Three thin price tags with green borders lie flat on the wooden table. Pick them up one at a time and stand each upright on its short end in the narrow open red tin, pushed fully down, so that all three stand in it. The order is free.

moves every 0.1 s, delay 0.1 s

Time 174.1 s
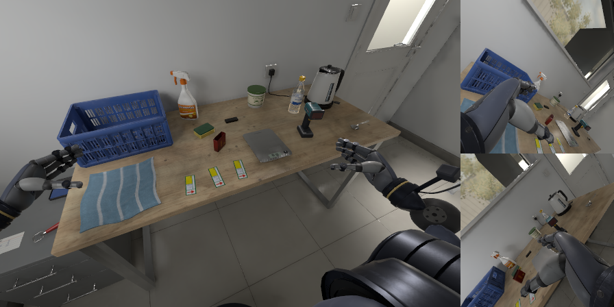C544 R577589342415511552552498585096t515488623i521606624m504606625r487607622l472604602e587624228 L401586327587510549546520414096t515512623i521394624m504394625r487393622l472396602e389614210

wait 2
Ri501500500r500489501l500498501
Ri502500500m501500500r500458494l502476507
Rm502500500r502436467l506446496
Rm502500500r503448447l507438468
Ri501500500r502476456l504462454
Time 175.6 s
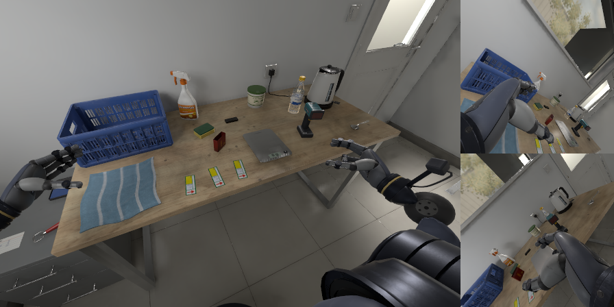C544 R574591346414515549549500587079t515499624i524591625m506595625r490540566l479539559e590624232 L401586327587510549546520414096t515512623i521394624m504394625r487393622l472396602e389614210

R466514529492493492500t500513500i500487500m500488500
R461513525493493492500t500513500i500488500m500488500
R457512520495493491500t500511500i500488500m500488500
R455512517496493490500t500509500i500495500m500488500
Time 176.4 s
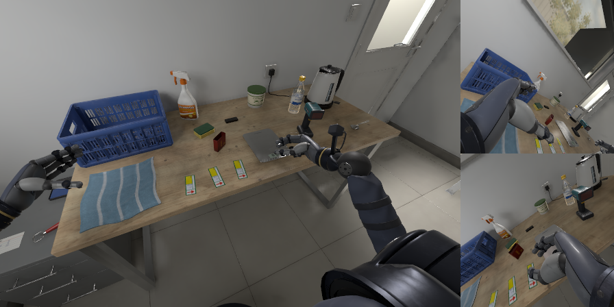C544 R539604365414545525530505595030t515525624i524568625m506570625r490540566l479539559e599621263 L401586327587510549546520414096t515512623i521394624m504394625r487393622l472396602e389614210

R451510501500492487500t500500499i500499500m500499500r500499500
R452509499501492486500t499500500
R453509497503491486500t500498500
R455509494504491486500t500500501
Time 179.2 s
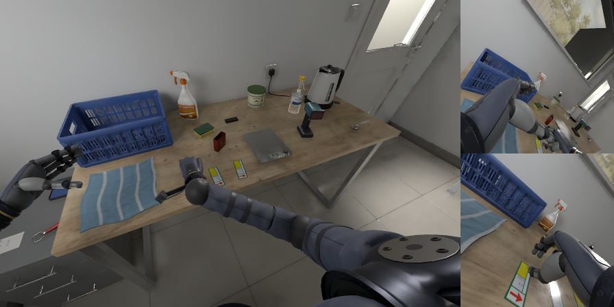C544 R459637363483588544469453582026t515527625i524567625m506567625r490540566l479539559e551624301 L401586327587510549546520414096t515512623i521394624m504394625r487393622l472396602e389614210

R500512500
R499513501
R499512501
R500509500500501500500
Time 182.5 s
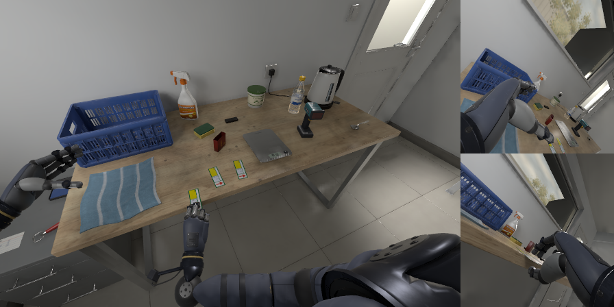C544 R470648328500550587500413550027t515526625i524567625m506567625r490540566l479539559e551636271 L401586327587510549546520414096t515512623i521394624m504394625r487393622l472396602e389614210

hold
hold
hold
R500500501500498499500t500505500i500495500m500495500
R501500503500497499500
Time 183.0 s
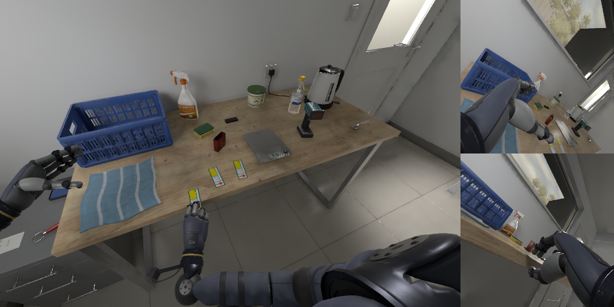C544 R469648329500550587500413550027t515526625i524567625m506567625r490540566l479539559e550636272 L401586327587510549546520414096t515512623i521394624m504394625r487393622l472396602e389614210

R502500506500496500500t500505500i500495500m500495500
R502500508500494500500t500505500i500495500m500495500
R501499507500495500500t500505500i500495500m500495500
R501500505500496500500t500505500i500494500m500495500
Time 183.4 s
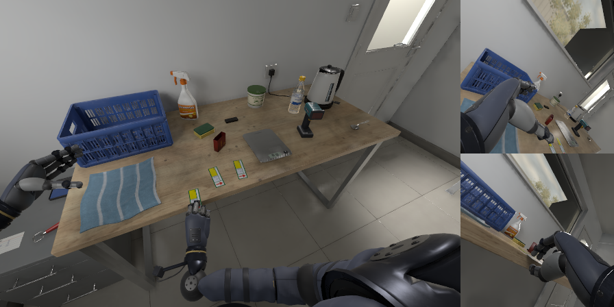C544 R470648332494550586496413550015t515531625i524561626m506562626r490540566l479539559e554636274 L401586327587510549546520414096t515512623i521394624m504394625r487393622l472396602e389614210

Rt500505500i500494500m500494500
Rt500505500i500494500m500495500
Rt500505500i500500499m500494500
R500500500t500503499i499497499m500498499
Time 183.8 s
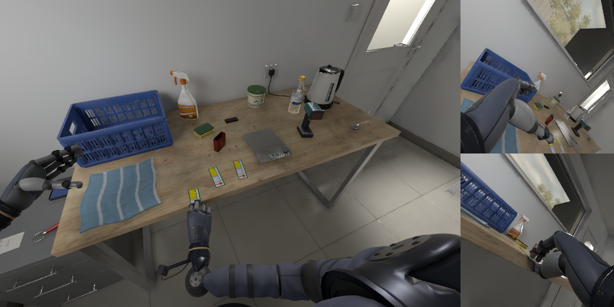C544 R470648333491550586495413549003t515537625i524555626m506556626r490540566l479539559e556635276 L401586327587510549546520414096t515512623i521394624m504394625r487393622l472396602e389614210

R500496501t501507497i499495498m500496497r500500498l500501499
R501490502t501511496i499493498m500494496r500500497l500500497
R501480505499500500500t501510496l501500497e504498508
R502472509498498499500t501509497i498494498m500494497r500500497l501501497e507496512
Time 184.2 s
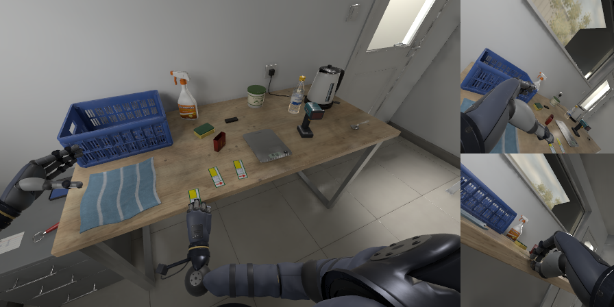C544 R470646333491550586494413550000t515539624i524554625m506554625r490540565l479539558e556635276 L401586327587510549546520414096t515512623i521394624m504394625r487393622l472396602e389614210

R504468517496496496500r500500497l501501498e512494516
R506465526494494494500l500500498e516491522
R508463533492491492500i499495498r500500497l500500498e519486529
R509463537490489490500e519482535
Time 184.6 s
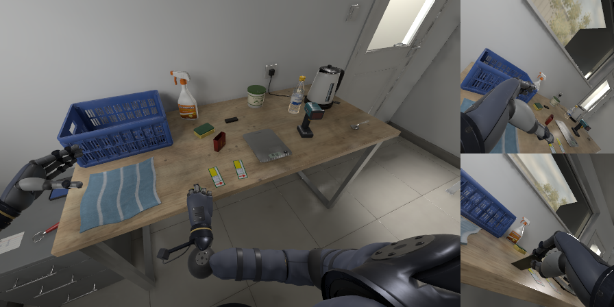C544 R471632341489556582487417554000t515541623i523552625m507553625r490540561l479540555e561632283 L401586327587510549546520414096t515512623i521394624m504394625r487393622l472396602e389614210

R509464538490489490500r500501497l500501498e517477538
R508466539490488490500e515472541
R508470541489488490500e515468542
R509475542489489490500r500501498l500501499e515464540
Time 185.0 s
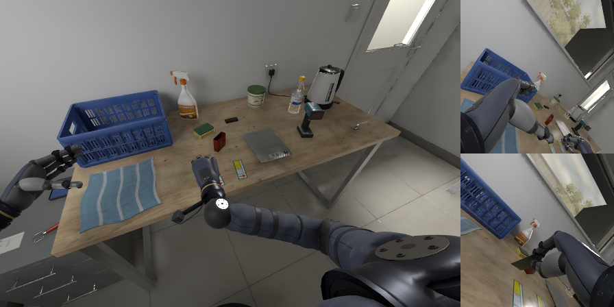C544 R475617357486569571465430562000t515541623i523552625m507553625r490541558l479541552e569622300 L401586327587510549546520414096t515512623i521394624m504394625r487393622l472396602e389614210

R509479544489489490500
R510482545489488490500
R510483545489488490500r499501499l500501499
R510482546489489490500
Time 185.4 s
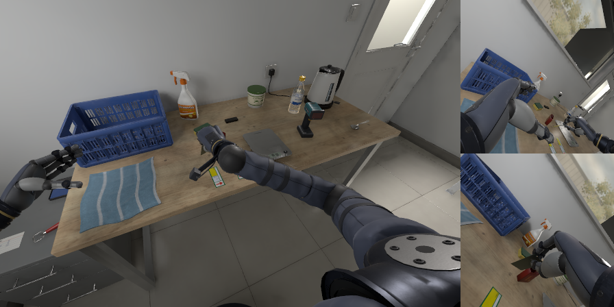C544 R479608376487582556444447564000t515541623i523552625m507553625r490542557l478541551e574605316 L401586327587510549546520414096t515512623i521394624m504394625r487393622l472396602e389614210

R509483546489489490500
R509484546489489490500
R509485546489489490500
R509487544489489490500
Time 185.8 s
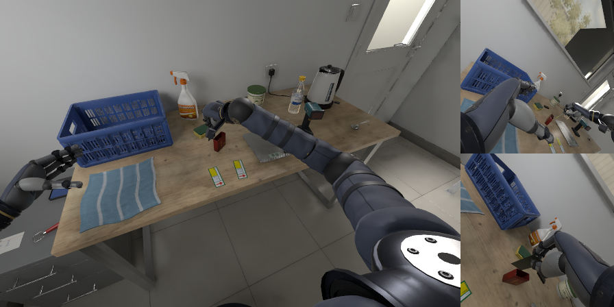C544 R484599398494592539425470559000t515541623i523552625m507553625r490542556l478542551e571584330 L401586327587510549546520414096t515512623i521394624m504394625r487393622l472396602e389614210

R508493539491490491500
R506498534492492492500
R504501525494494494500
R502501515497496497500
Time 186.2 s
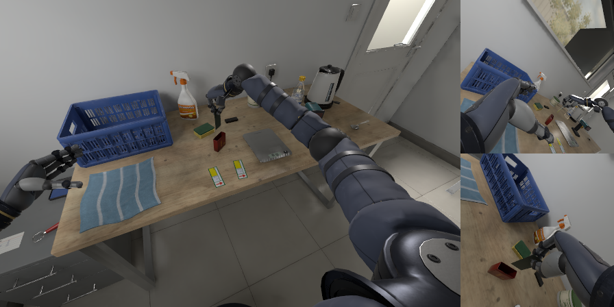C544 R487596413501597526415487551000t515541623i523552625m507553625r490542556l478542551e561575335 L401586327587510549546520414096t515512623i521394624m504394625r487393622l472396602e389614210

R502501506
hold
R501500500
hold
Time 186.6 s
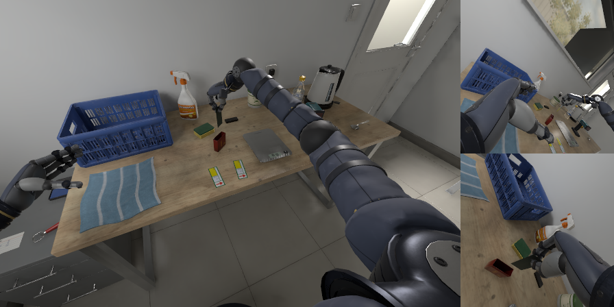C544 R488597417502597523413491548000t515541623i523552625m507553625r490542556l478542551e556572336 L401586327587510549546520414096t515512623i521394624m504394625r487393622l472396602e389614210

R499501500
R500506500
R501512500499500501500
R502519500497501502500
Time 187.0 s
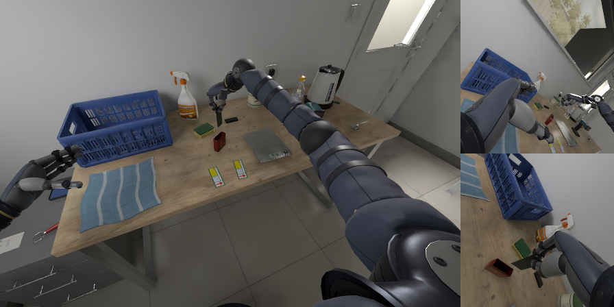C544 R488599417502597523413491548000t515541623i523552625m507553625r490542556l478542551e556573336 L401586327587510549546520414096t515512623i521394624m504394625r487393622l472396602e389614210

R501524500497502502500
R500526501498501501500
R500526501498500500500
R499525502498500498500
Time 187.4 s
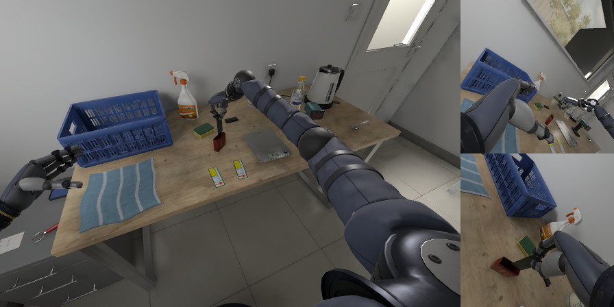C544 R488608417501598520414490550000t515541623i523552625m507553625r490542556l478542551e555577335 L401586327587510549546520414096t515512623i521394624m504394625r487393622l472396602e389614210

R498526503498500497500
R497525503498500497500
R498523503499500497500
R499518502500500498500
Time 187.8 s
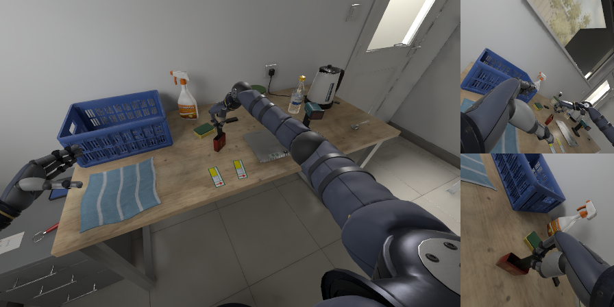C544 R487619418504599516414495550000t515541623i523552625m507553625r490542556l478542551e550579334 L401586327587510549546520414096t515512623i521394624m504394625r487393622l472396602e389614210

R499514501500500499500
R500509500
R500505500
R500503500
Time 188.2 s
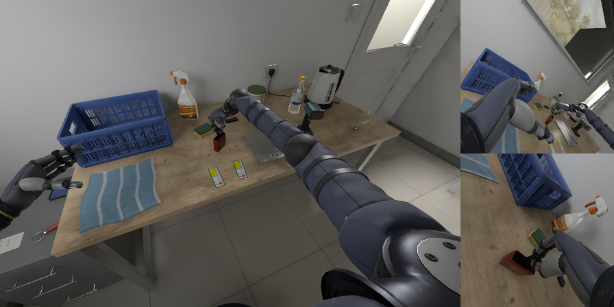C544 R487626419506599516414497550000t515541623i523552625m507553625r490542556l478542551e547580334 L401586327587510549546520414096t515512623i521394624m504394625r487393622l472396602e389614210

hold
hold
R500499500499500499500t501506498i500497499m499496498
R499499501t500502500i500499500m500499500
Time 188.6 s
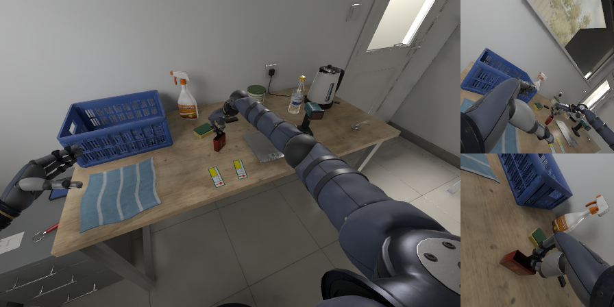C544 R487627419506599516414497550000t515541623i523552625m507553625r490542556l478542551e547581334 L401586327587510549546520414096t515512623i521394624m504394625r487393622l472396602e389614210

R498498501500500500500t500499500i500501500m500501500
Rt500498500i500502500m500502500
R500494500t500497500i500503500m500503500
R500488500t500496500i500504500m500504500
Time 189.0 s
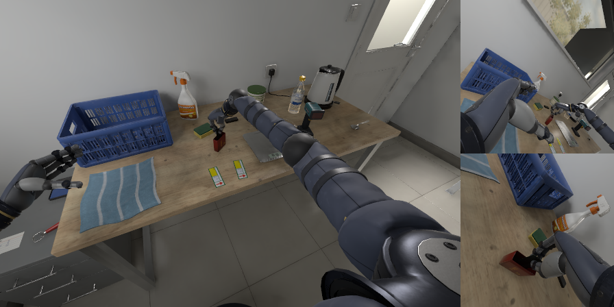C544 R486626419507599515414498550000t515539624i524554625m507555625r490542556l478542551e546580334 L401586327587510549546520414096t515512623i521394624m504394625r487393622l472396602e389614210

R500480499t500488500i500512500m500512500r500500503l501498503
R500475497500501501500i500511500r500499504l501497504
R500475490502504502500r500498507l500499504e522498501
R501479482503507504500r500500504l501498504
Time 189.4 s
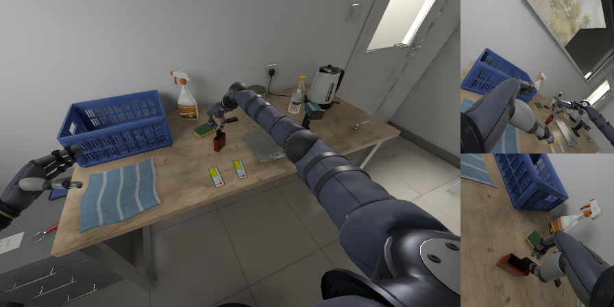C544 R486617418506599516414497552022t515529624i524565625m507566625r490542559l479540554e551578335 L401586327587510549546520414096t515512623i521394624m504394625r487393622l472396602e389614210

R501487473503510506500t500499501i500501500r500501503
R500494467504513507500r500500502l501499503
R499502465505514508500r500500502
R498508466505514509500
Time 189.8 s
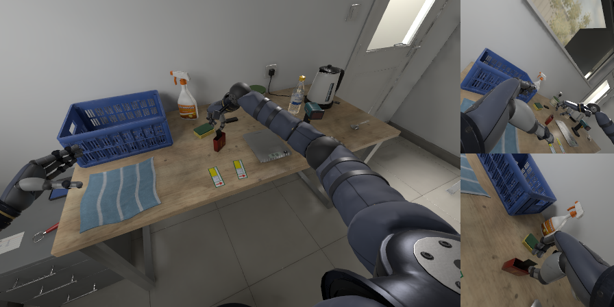C544 R486612408501598521423488563025t515527624i524567625m507567625r490542563l479539557e563583332 L401586327587510549546520414096t515512623i521394624m504394625r487393622l472396602e388614210

R498513468505514509500r500499501l500500501
R499517469505514508500r500499501l500500501
R499518469505515508500
R499519470505515509500
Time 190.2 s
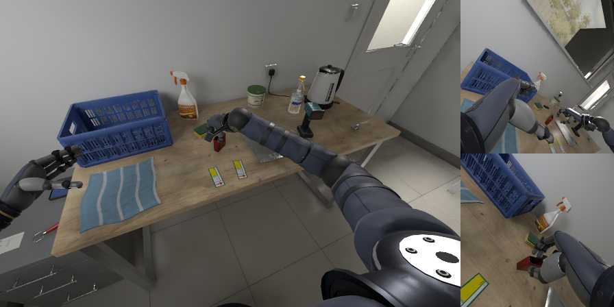C544 R486618392493595531444471577025t515527625i524567625m507567625r490541565l479539559e574597323 L401586327587510549546520414096t515512623i521394624m504394625r487393622l472396602e389614210

R499521470505514508500r500500501
R499523471505514508500
R498524474505513508500e497526479
R499525477504511506500
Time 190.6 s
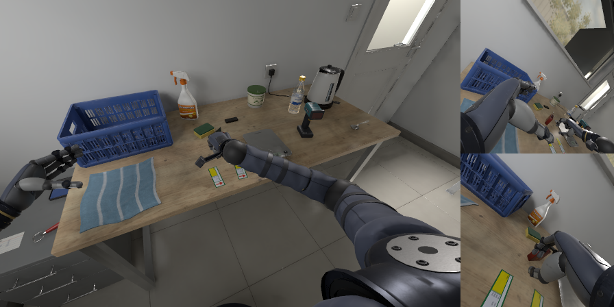C544 R485626381489591539463460584025t515527625i524567625m507567625r490540566l479539559e575607315 L401586327587510549546520414096t515512623i521394624m504394625r487393622l472396602e389614210

R499524482502507504500
R499522488501504502500
R499516493
R500511497
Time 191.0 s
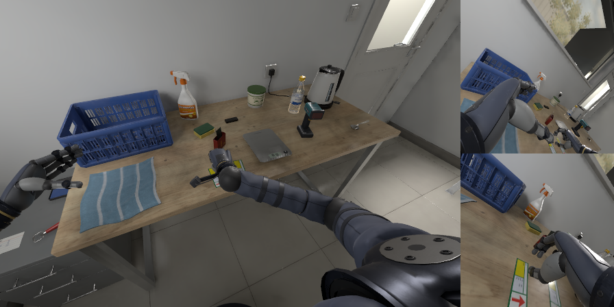C544 R484636373487589544477454586025t515527625i524567625m507567625r490540566l479539559e574615307 L401586327587510549546520414096t515512623i521394624m504394625r487393622l472396602e389614210

hold
hold
hold
R500503500
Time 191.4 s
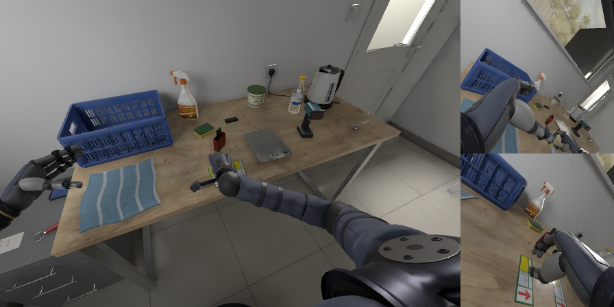C544 R484639372488589544477454586025t515527625i524567625m507567625r490540566l479539559e574616306 L401586327587510549546520414096t515512623i521394624m504394625r487393622l472396602e389614210

R500506500
R500509499
R501510499
R502507495
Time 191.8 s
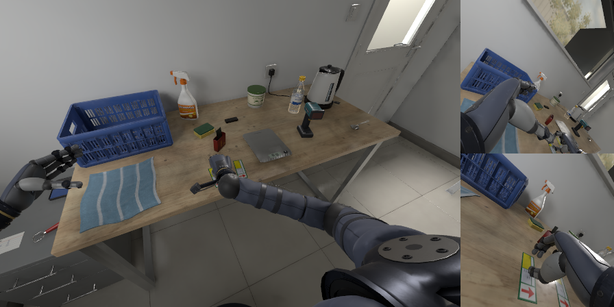C544 R484642372488589544477454586025t515527625i524567625m507567625r490540566l479539559e574617305 L401586327587510549546520414096t515512623i521394624m504394625r487393622l472396602e389614210

R504503490t500499500
R508503482t500497500e511500494
R511502475t500496500
R512501473t500494501
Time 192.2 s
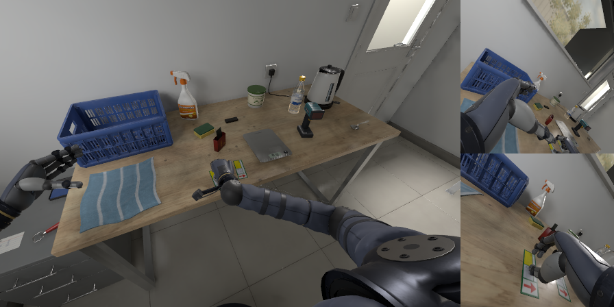C544 R487643366488589544477454586022t515530624i524567625m507567625r490540566l479539559e577617303 L401586327587510549546520414096t515512623i521394624m504394625r487393622l472396602e389614210

R511501474
R509500481t499494501
R506498487t499494501
R504493492501501500500
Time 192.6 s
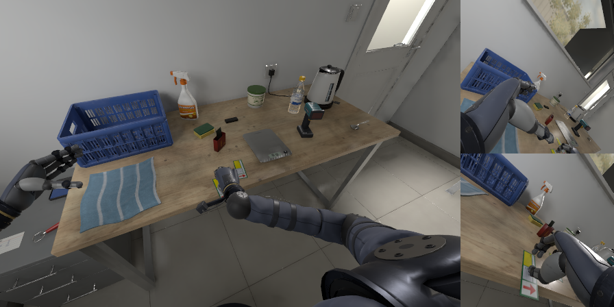C544 R491643356488589544477454586026t515526624i524567625m507567625r490540566l479539559e583618298 L401586327587510549546520414096t515512623i521394624m504394625r487393622l472396602e389614210

R503489493503501500500t499496501
R505490486507503500500t500501500
R508493477512506501500t500503500e504508485
R510496473514507502500
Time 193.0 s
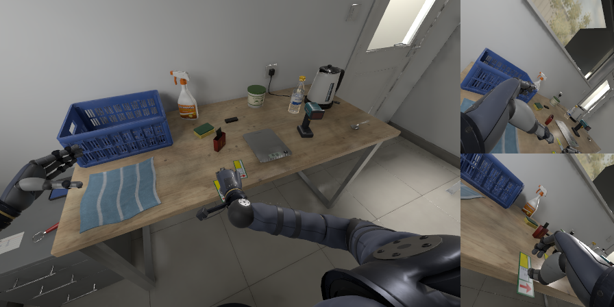C544 R493639351489585552480447583029t515523625i524567625m507567625r490540566l479539559e584619295 L401586327587510549546520414096t515512623i521394624m504394625r487393622l472396602e389614210

R510500473516508502500
R509506474516508502500
R508510476516508502500
R506514482517508502500
